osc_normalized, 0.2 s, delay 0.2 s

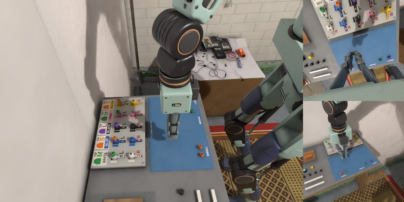R 422 269 52, 0 -1 -100, 15 -99 1, 10. Base. Camera 416 611 514, 11 -69 -72, -99 -13 -4

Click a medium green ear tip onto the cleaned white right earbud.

[0.229, 0.149, 0.026, 0.006, -0.003, 0.014, 0.87, 0.000, 0.000, 0.000]
